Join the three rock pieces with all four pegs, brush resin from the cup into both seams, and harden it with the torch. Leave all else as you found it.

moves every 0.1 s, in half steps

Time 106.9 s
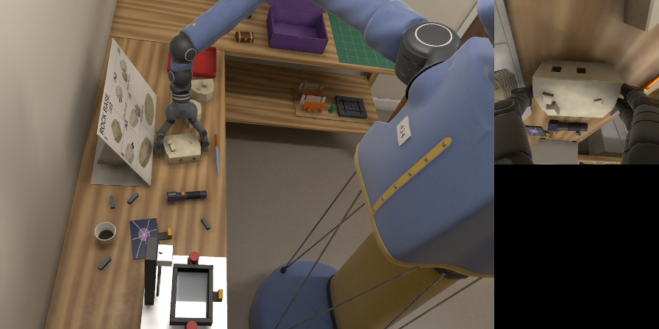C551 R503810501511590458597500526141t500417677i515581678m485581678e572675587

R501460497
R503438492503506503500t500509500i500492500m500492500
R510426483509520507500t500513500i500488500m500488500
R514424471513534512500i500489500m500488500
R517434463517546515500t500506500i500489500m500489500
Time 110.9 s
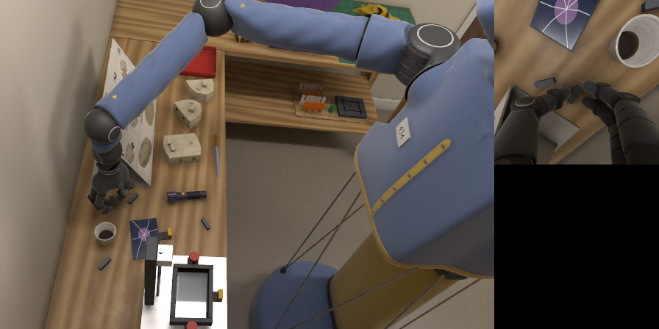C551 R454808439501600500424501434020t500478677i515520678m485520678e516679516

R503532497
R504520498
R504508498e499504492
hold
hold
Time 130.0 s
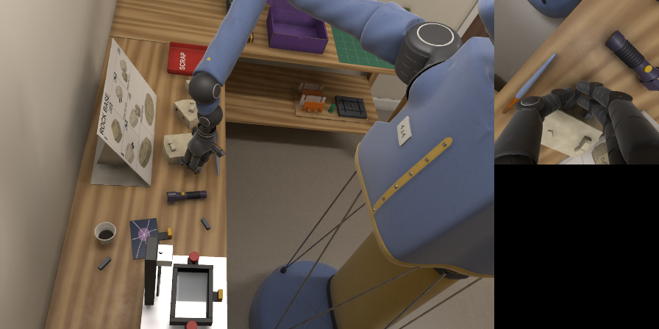C551 R519808483497600501432499427003t500485677i515509677m485512679e554676573

R503500501499500503500
R503500503497500508500
R506498504497500510500
R505496502499500509500
R501496502501500502500
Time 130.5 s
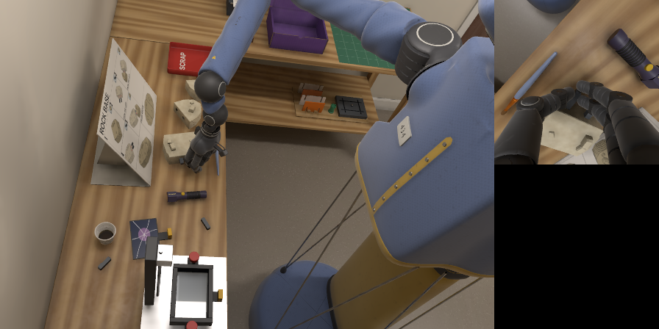C551 R519808484491600500432494427003t500485677i515509677m485512679e557676576

R499496503502500495500e491490495
R498496501501500493500e491492495
hold
R504496498
hold
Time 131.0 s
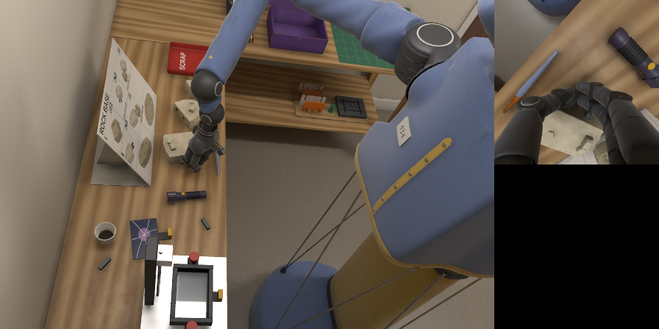C551 R519808484494600500432496427003t500485677i515509677m485512679e556675575

hold
hold
hold
R500498496
hold
hold
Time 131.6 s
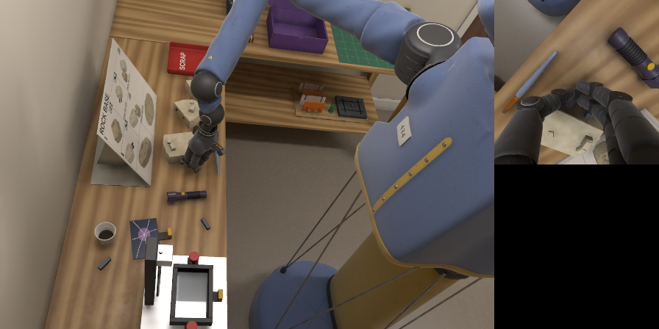C551 R519808484494600500432496427003t500485677i515509677m485512679e556675575

hold
R503496497
R504498494
R505498491
hold
R502496495
hold
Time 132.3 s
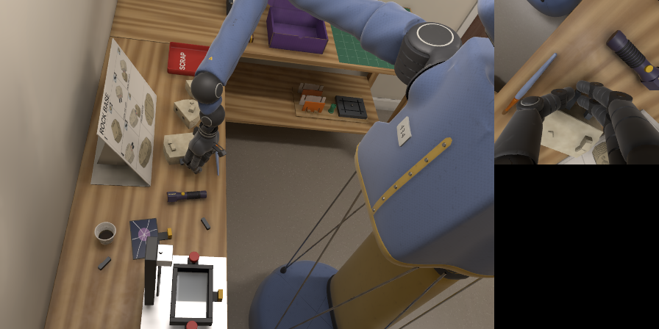C551 R519808483494600500432496427003t500485677i515509677m485512679e555675574

hold
hold
R502498499t500509496i500494498m500490496
R501498502t500519491i500487494m500483492
R500496504t500528484i500480490m500475487
R502496504t500521490i500488494m500480491
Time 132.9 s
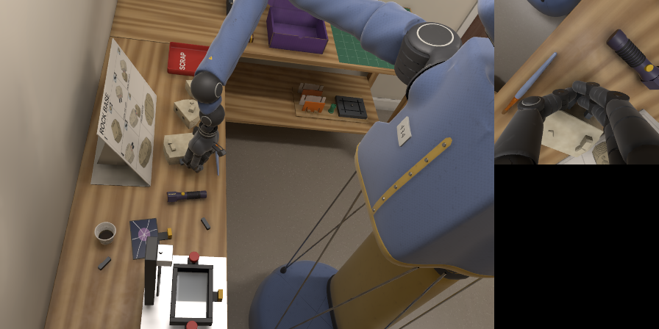C551 R519808484494600500432496427000t500489675i515500674m485513679e555675575

Rt500505498i500501500m500492497
R502498499t500497501i500507503m500501500
Rt500496501i500508503m500502500
R502496499t500495500i500508502m500503499
R502496499t500495500i500507501m500504500
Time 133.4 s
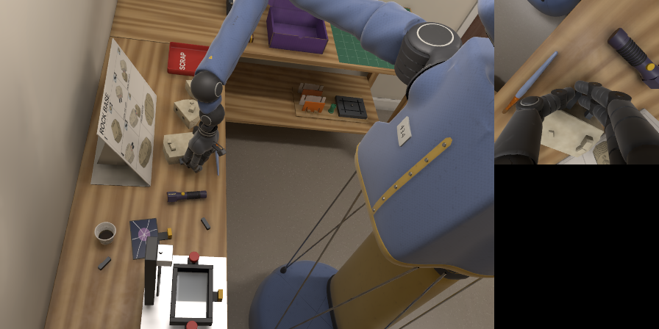C551 R519808484494600500432496427002t500486676i515506676m485515679e556675575

Rt500492500i500511501m500507499
Rt500495501i500511502m500505500
hold
Ri500505501m500501500
R502494499
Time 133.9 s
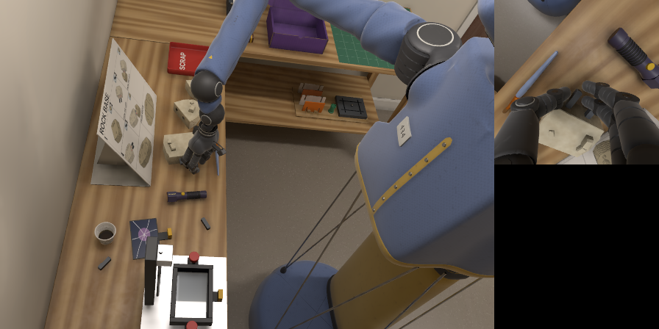C551 R519808484494600500432496427019t500478677i515519678m485521678e556675575

R502476499
R502454499501498502500t500496500i500504500m500504500
R500438504500486504500t500488500i500512500m500512500
R496434512501472508500t500480500i500520500m500520500e531464533
R493444520501460513500t500475500i500526500m500525500e542464539
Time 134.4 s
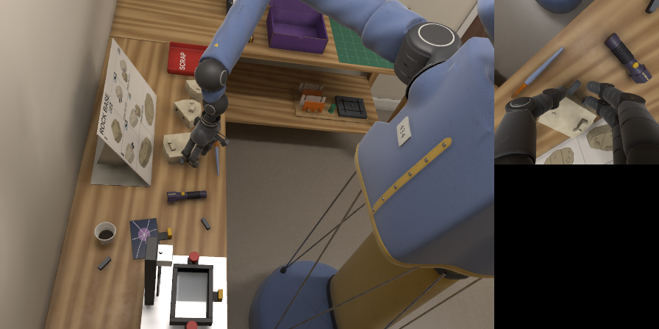C551 R518796486491600499440494420040t500468677i515530678m485531678e560669579

R492460527502452514500t500473500i500528500m500527500
R488478535504448516500t500473500i500528500m500528500
R485494538504448516500t500472500i500528500m500528500
R488510535505448517500t500473499i500527499m500525499
R492524529508448519500t500475499i500521500m500520500
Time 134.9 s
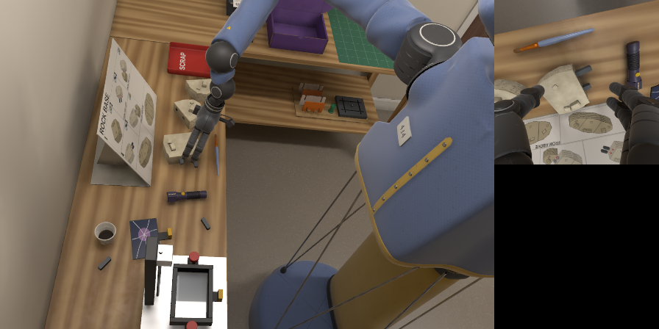C551 R514792495478597495485491402124t500426677i515573679m485572679e574666590

R495534524510452520500t500485500i500514500m500515500
R496540521508456519500t500493500i500509499m500510499e549512525
R497546514505468513500t500497500i500504500e530510516
R500550506503482507500t500499500e512518504
R502544499i500501500m500501500
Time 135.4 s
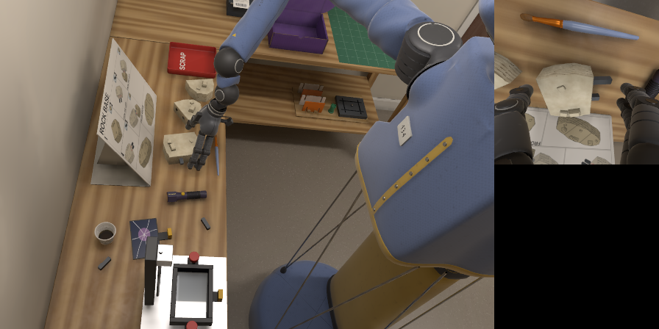C551 R512804499468594491520497402152t500409677i515589678m485588678e582670593

R502532499t500504500i500496500m500495500
R504514498499500503500t500512500i500488500m500488500
Rm500488500
Rt500510500i500489500m500489500
Ri500503500m500489500
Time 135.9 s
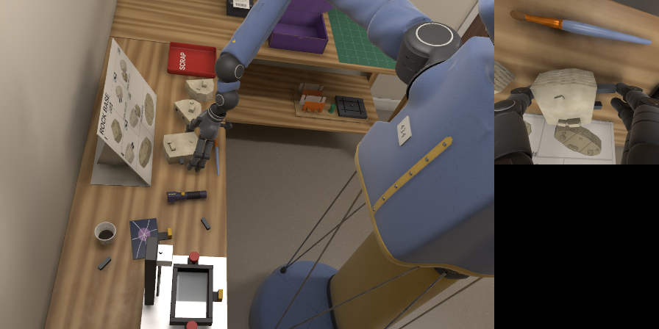C551 R512809500467594491520497402134t500420677i515578678m485576678e582672594

Rt500502502i500496501m500496501
R501498497t500513504i500486503m500490502
Rt500527504i500474503m500482503
Rt500532503i500474503m500479502
Rt500529500i500472500m500479499
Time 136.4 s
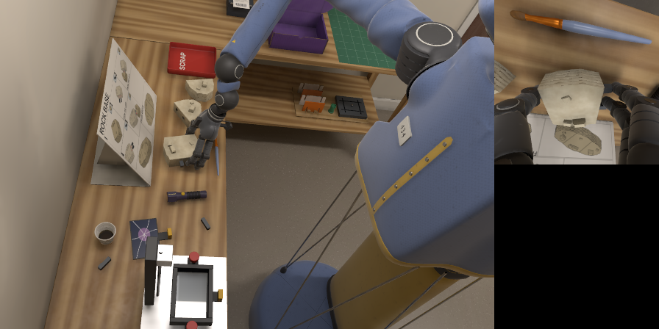C551 R512809500467594491520497402108t500433680i515571680m485556681e582672593

Rt500528497i500470499m500485498
Rt500529496i500466498m500485497
Rt500531496i500464498m500483497
Rt500524498i500471500m500488498
Rt500517500i500476501m500493499
Rt500511500i500481501m500499499
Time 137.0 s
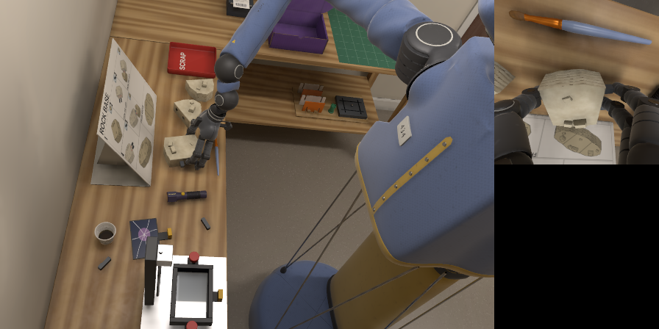C551 R512809500467594490520497402107t500434677i515571678m485554679e582672593

Rt500505501i500486501m500503500
Rt500502500i500488501m500505500
Rt500501500i500490501m500506500
Rt500500499i500495500m500511499
Ri500495500
R502496499t500502500i500494500
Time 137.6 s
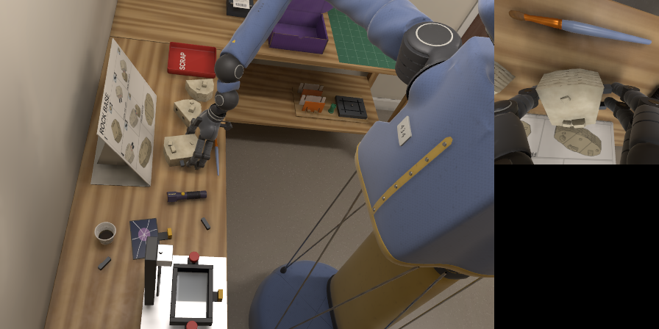C551 R512809500467594490520497402115t500430676i515570678m485565678e582672593

R502494499t500503500i500494500
Rt500504500i500493501
Ri500493501
Rt500505501i500492501
hold
R502496495t500506501i500491501
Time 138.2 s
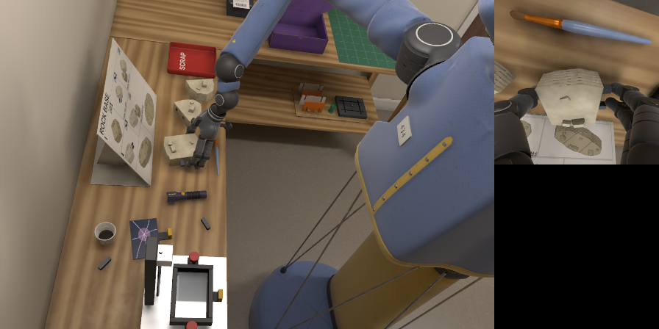C551 R512809500467594490520497402115t500430676i515569678m485566678e582672594

R499496487
R497496482t500507501
R497496482i500490501
R498496486t500508501
Ri500489501
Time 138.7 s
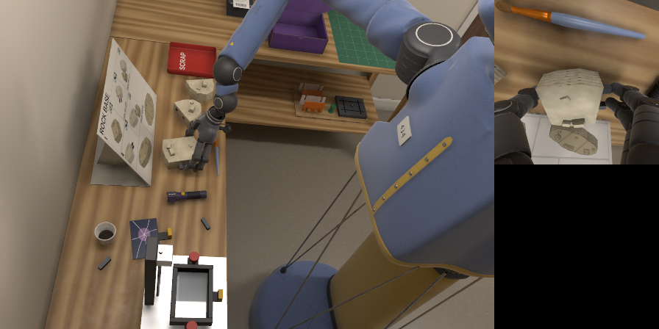C551 R511809496467594490520497402115t500430676i515569678m485566678e579673592

hold
Rt500509501i500488502
hold
Ri500487501
Rt500509500i500486501
hold
Rt500499501i500496502m500510500
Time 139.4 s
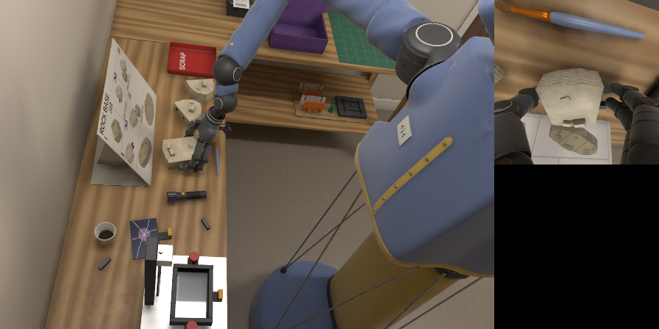C551 R511809496467594490520497402114t500431676i515569678m485566678e579673592

Rt500495502i500499503m500511500
Rt500494501i500501502
Rt500495500i500502501
Rt500495500i500504500
Rt500496499i500506498m500501500
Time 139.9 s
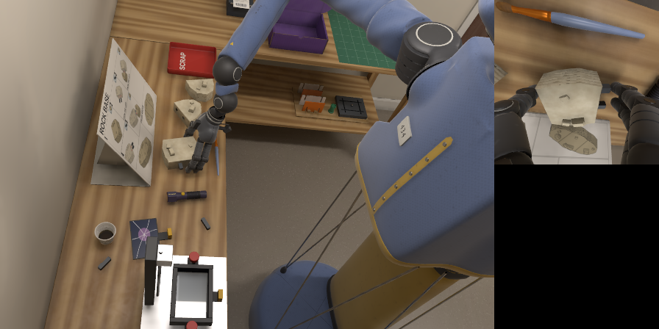C551 R511809496467594491520497402128t500423677i515571680m485577678e579673592

Ri500506498
hold
R503484497
R501462497
R492446481504494500500t500511500i500493500m500492500
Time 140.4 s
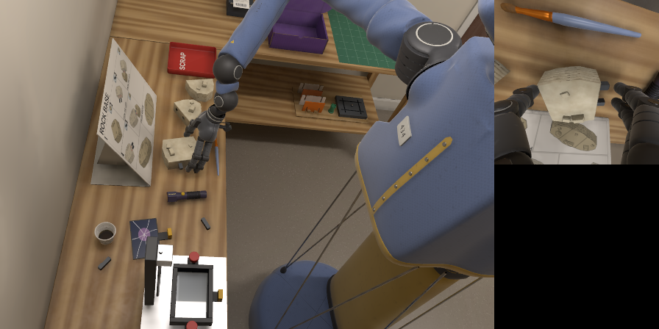C551 R511805496467594491520497402134t500421677i515577678m485577678e580672592

R479440454510486503500t500514500i500489500m500489500e453480476
R468442431514478503500i500489500m500489500e423482454
R460446417517474504500t500506500i500489500m500489500e408482443
R457450412519472505500t500503500i500489500m500488500
R457452412519472505500t500503500i500489500m500488500
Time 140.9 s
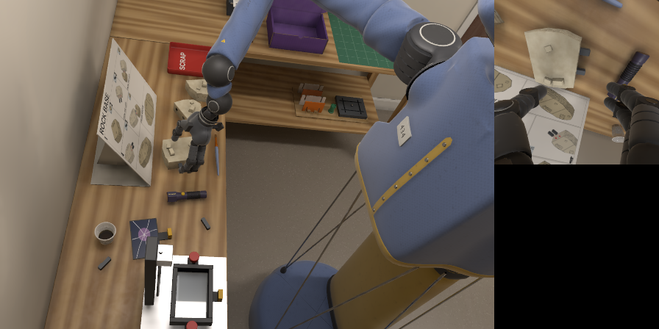C551 R503792482465594494537508407106t500435677i515563678m485563678e560667580

R457456412518472506500t500506500i500489500m500488500
R457464410515470505500t500508500i500488500m500488500e418486421
R456476408512470504500t500509500i500488500m500488500e425488423
R453486407509470505500t500509500i500488500m500488500e437494426
R453494407507470506500t500508500i500488500m500488500e447502433
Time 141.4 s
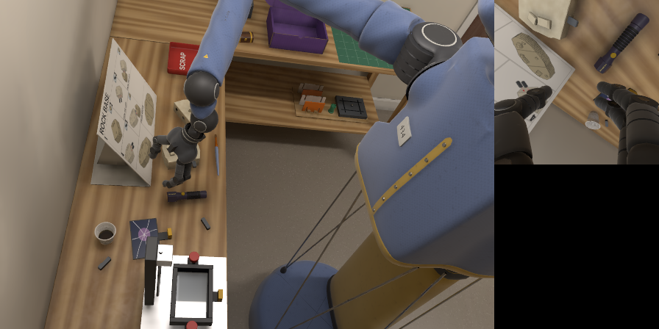C551 R489784455462592496562523425076t500445677i515544678m485544678e538664558

R453496407507470506500t500511500i500488500m500488500e451506438
R455496406507470506500t500512500i500488500m500488500e454506435
R455498406507470506500t500512500i500487500m500487500e458508433
R456504408507470501500t500512500i500487500m500488500e458504429
R454510409508470493500t500512500i500494500m500494500e457502420
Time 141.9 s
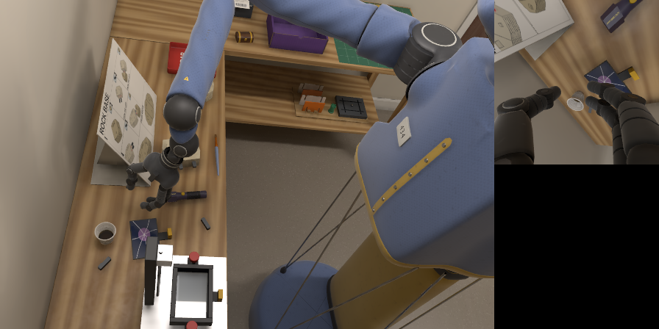C551 R476784430460591492580530447041t500462677i515526678m485526678e524664537

R452518409510470483500t500512500i500495500m500495500e454506404
R452526409512470476500t500512500e453504390
R453532411514468471500t500506498i500492498m500492498
R452532414515468468500t500503500i500499500m500499500e460530359
R458532418516472470500t500506498i500495498m500496498e467538351
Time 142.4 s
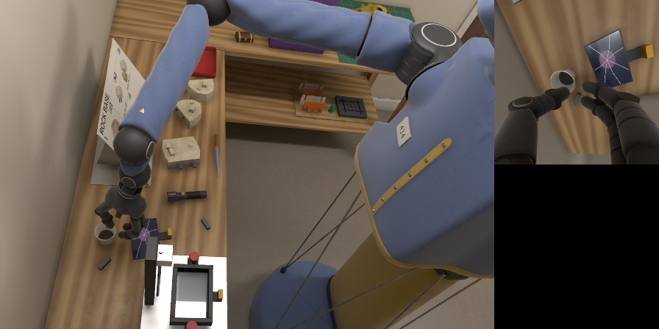C551 R463793407486599494596513476020t500476676i515518678m485518677e511666504

R467532429514476475500t500515496i500491497m500491497e475526355
R477526449508484484500t500501500i500501500m500501500e486516387
R490526476504492494500i500505502m500505502
R500518494502498499500t500493503i500507502m500507502
R503510501
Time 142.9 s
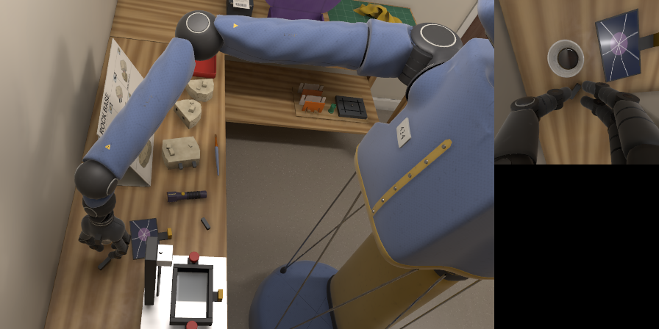C551 R457801396501600500599499489018t500479676i515519678m485519678e508671481

hold
hold
R503498497
hold
hold
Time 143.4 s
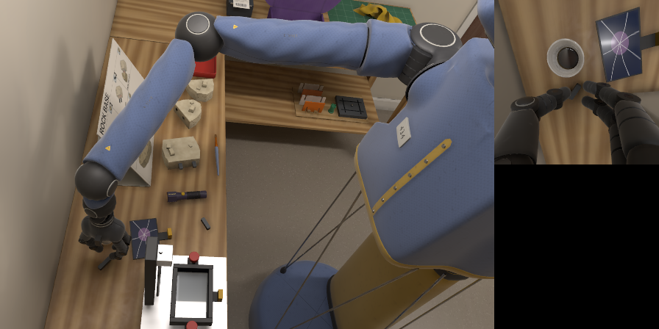C551 R457801396500600500599500489020t500478677i515520678m485520678e508672480

hold
hold
R504498498
hold
hold
R503514497500502500500
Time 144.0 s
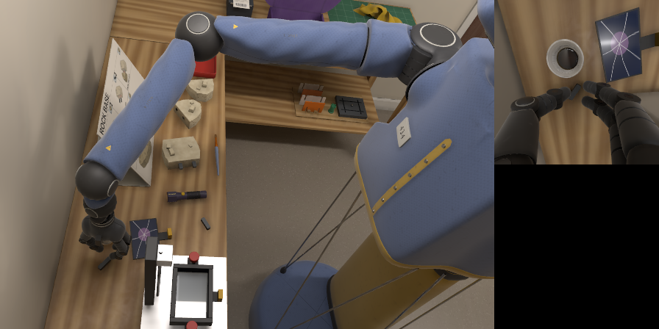C551 R457801396500600500599500489020t500478677i515520678m485520678e508672480

R505532496500504500500
R507542495500504500500
R505540496
R504532498
R502520499
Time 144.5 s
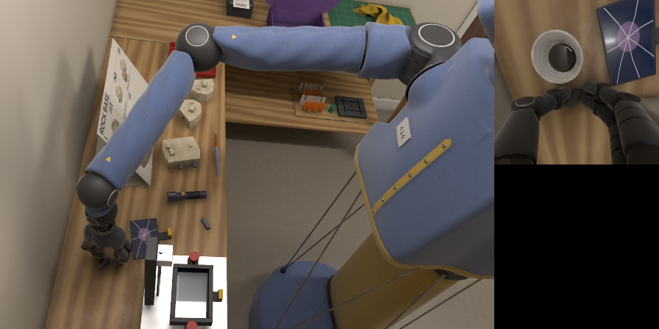C551 R458811395501600500599500487020t500478677i515520678m485520678e509678478

hold
hold
hold
Rt500504500i500496500m500496500
Rt500505500i500495500
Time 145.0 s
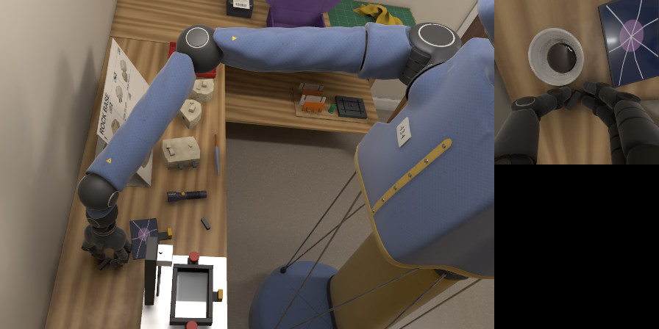C551 R458812395500600500599500487017t500480677i515519678m485519678e509679478

Rt500505500m500495500
Rt500505500i500495500m500495500
Rt500505500i500495500m500495500
Rt500505500i500495500m500495500
Rt500505500i500495500m500495500
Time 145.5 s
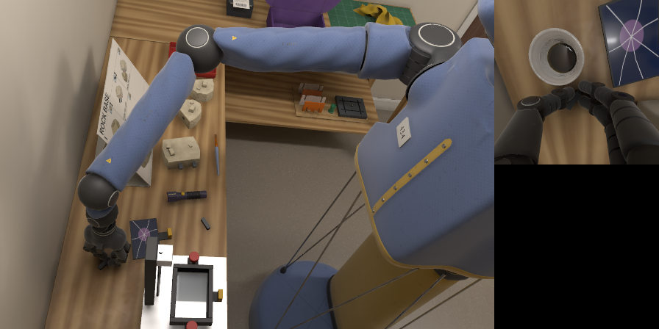C551 R458812395500600500599500487005t500485677i515512678m485513678e509679478

Rt500500499i500495500m500501500
Rt500502499i500499500m500498499
Rt500504498i500499499m500496498
R504496498
R504478498
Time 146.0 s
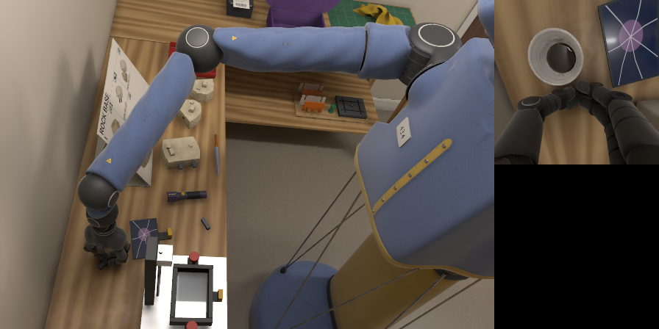C551 R458812395500600500599500487002t500486677i515509677m485513678e509679478

R502452499499500503500
R502422506498500505500
R507406517499498507500
R515412537500492511500e501440565
R522432560502486514500e507444581
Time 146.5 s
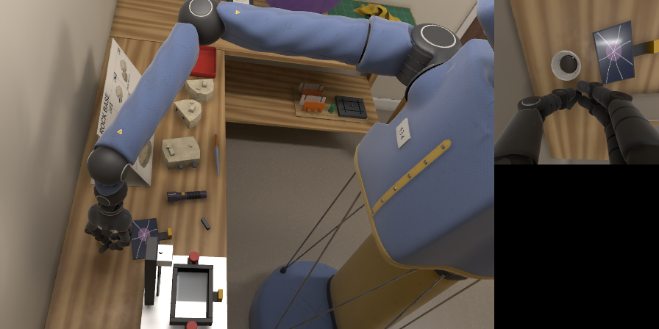C551 R459794400494600499599506489002t500486677i515509677m485513678e508667490

R530460583502482516500
R530482594504480516500
R534502599506478515500
R534500599505478517500
R534498599505480517500e537486601
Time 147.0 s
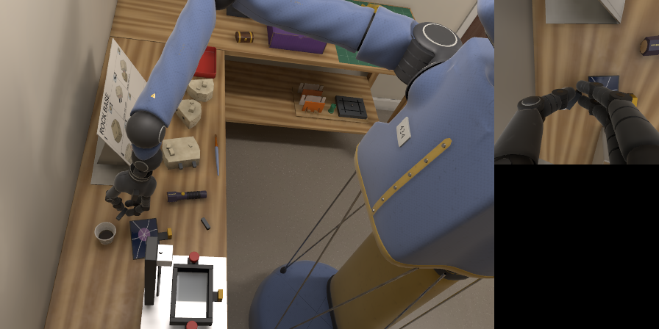C551 R467789425478597500597522509002t500486677i515509677m485513678e515659518

R535498600507480517500e539484601
R534496599506478515500e549492603
R535498600505478513500e557494607
R533498601505480511500
R530498600505480507500
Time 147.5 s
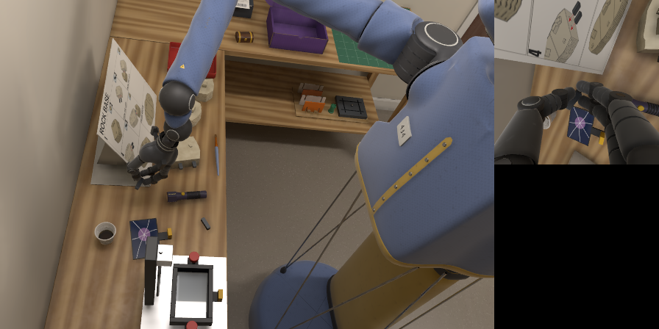C551 R476789455464593498589535530002t500486677i515509677m485513678e529656546

R530498600506478498500
R530496600505478491500e568486587
R530498600505478487500e561482576
R529496598508480482500
R527494599507480480500
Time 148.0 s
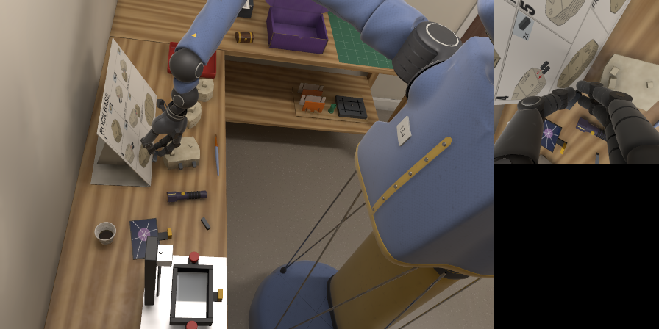C551 R484789482475597496584524550002t500487677i515509677m485513678e546652568

R530500600509478479500
R528496601507478480500
R529496598507480480500e547508541
R529496598509480479500e540512533
R530502594509480479500e529506523
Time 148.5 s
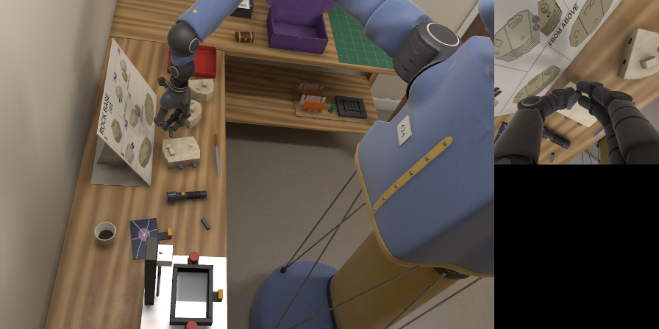C551 R492789510493600499574506567002t500487677i515509677m485513678e560652581

R524528581505482481500e513508510
R519554563503486481500
R511566539503492486500
R505568517501496493500
R502554506501498497500e487538488
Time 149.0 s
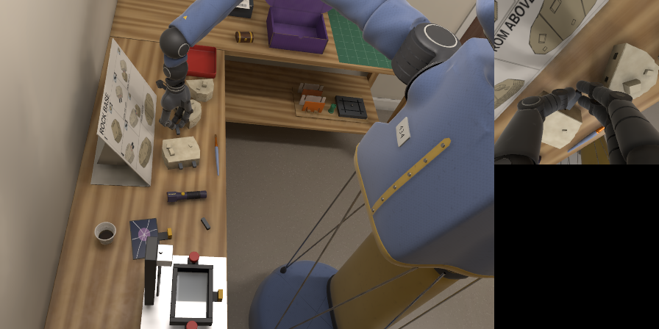C551 R496805523506600500568496573002t500487677i515509677m485513678e560657580

R504534498e502540499
R504514498
hold
R501496497
hold
hold
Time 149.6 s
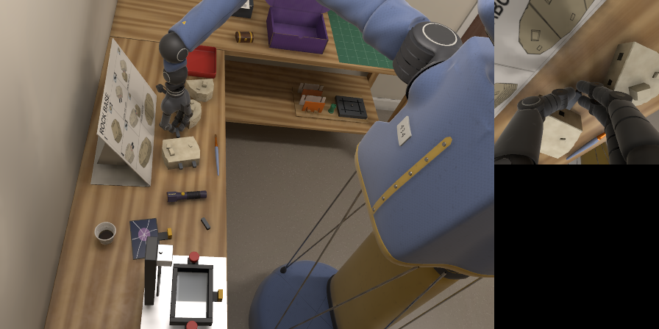C551 R496808523506600500568496573002t500487677i515509677m485513678e560662580

hold
R501496497
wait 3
R504496488500496500500
R507496480500494500500
R507496480500496500500
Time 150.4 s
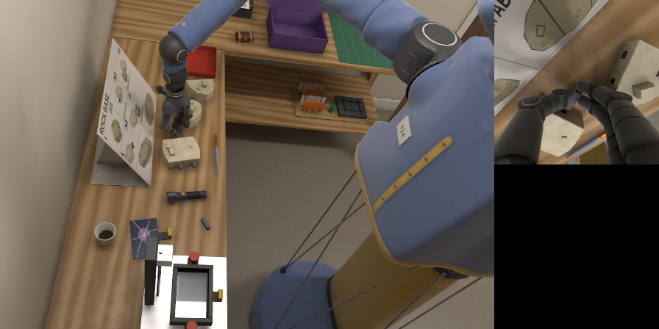C551 R496808520506600500566496575002t500487677i515509677m485513678e559662579

R506496482
R505496485
R504496490
R503496492498498501500
R504494494499498503500
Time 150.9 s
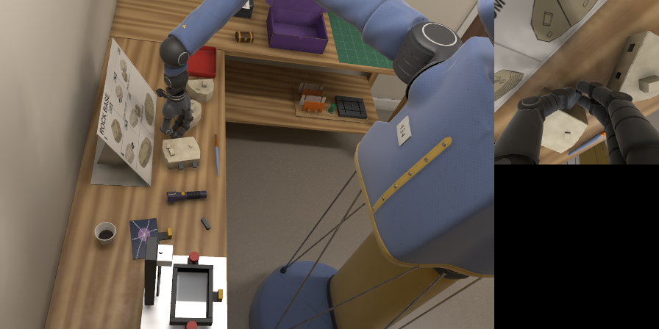C551 R497808518506600500565496576002t500487677i515509677m485513678e558662579

R505496496498500505500
R505498496498502505500
R505500496499500498500
R501498493503500492500
R499498492504500490500
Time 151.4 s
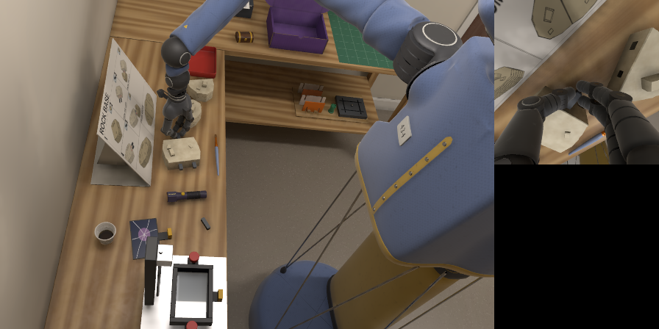C551 R497808517506600500565496576002t500487676i515509677m485513678e558662578

R500496494
R504494494500500500500
R507494495498500505500
hold
hold
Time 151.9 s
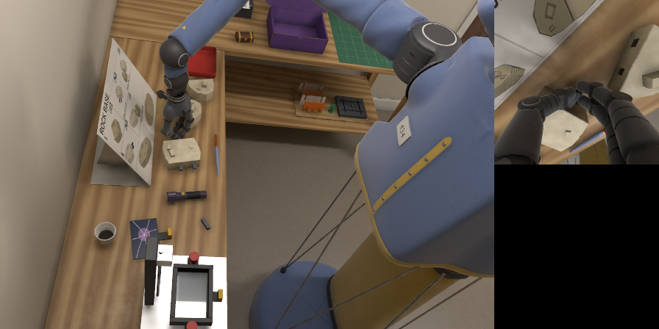C551 R498808516507600500565496576002t500487676i515509677m485513678e557662578

R501498497501500502500
hold
hold
Rt500502500m500496499
Rt500501500m500499500
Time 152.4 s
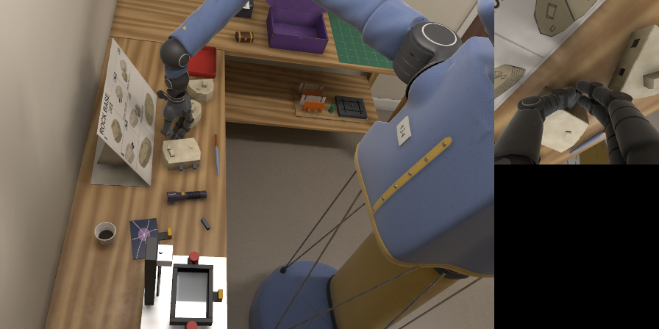C551 R497808516506600500565496576002t500487677i515509677m485513678e557662578

Rt500499500i500501500m500501500
R501496497t500498500i500503500m500502500
Rt500496499i500504500m500503499
Rt500495500i500505500m500505500
Rt500494500i500509501m500506500
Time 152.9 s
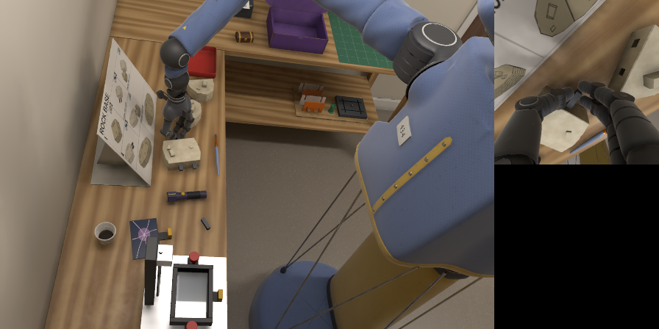C551 R497808516506600500565496576009t500483676i515512677m485517678e557662578

Rm500504500
Rt500497500i500506501
Ri500503500
R504494498
R504476498
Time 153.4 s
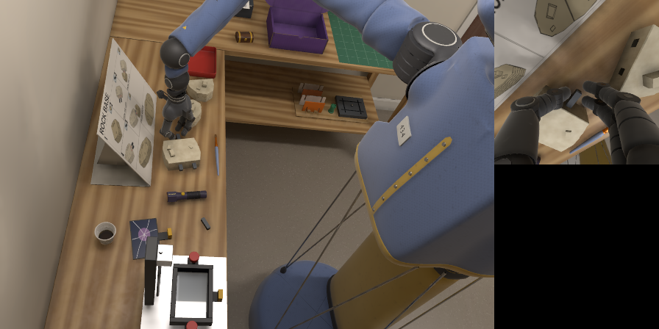C551 R498807516506600500565496576020t500478677i515520678m485521678e558662578

R503454497500498500500t500496500i500504500m500504500
R503440492500486504500t500488500i500512500m500512500
R508438488497474510500t500480500i500520500m500520500e526472522
R511446480497462514500t500475500i500526500m500525500e532474526
R512462478496452517500t500473500i500528500m500527500e534482525
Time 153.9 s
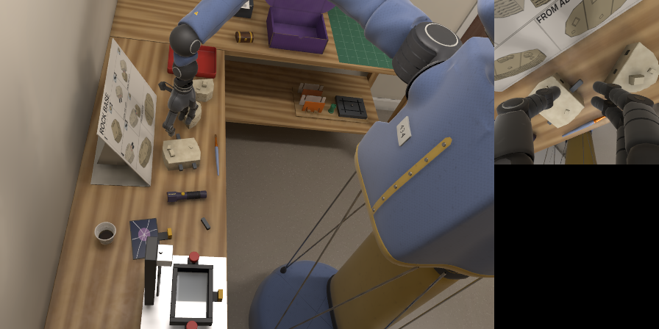C551 R499793512497600498546503589065t500455677i515542678m485542678e564656583

R512476471497450519500t500473500i500528500m500528500e531492524
R513486469499450520500t500475500i500528500m500528500e529500523
R517498467501450519500t500474500i500524500m500528500
R515504468504450520500t500475499i500525499m500521500
R515516472505450522500t500484499m500515499
